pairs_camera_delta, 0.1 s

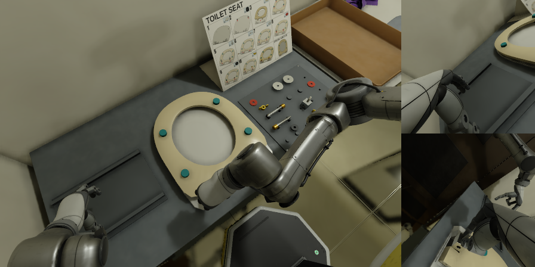R 34 186 614, -3 24 97, -83 54 -17, 0, tips 17 39 134, 19 58 136, 7 48 68, -11 47 60. L -298 222 585, 5 45 89, 40 81 -43, 83, tips 10 -1 134, 25 -101 135, 7 -101 136, -11 -43 71. Base. Camera 711, -4 -46 -89

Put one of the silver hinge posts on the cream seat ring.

R: position x=+4 y=+0 z=+5 rotation rx=-2.0 ry=-2.8 rz=+0.7 thumb thumb_x=+4 thumb_y=+13 thumb_z=-4 index index_x=+2 index_y=-13 index_z=-5 middle middle_x=+0 middle_y=-1 middle_z=+0 ring ring_x=+0 ring_y=-1 ring_z=+0 | L: position x=+0 y=+0 z=+0 grip=+1 thumb thumb_x=+0 thumb_y=+0 thumb_z=+0 index index_x=+0 index_y=+0 index_z=+0 middle middle_x=+0 middle_y=+0 middle_z=+0 ring ring_x=+0 ring_y=+0 ring_z=+0 | base forward=+0 left=+0 turn_left=+0.0
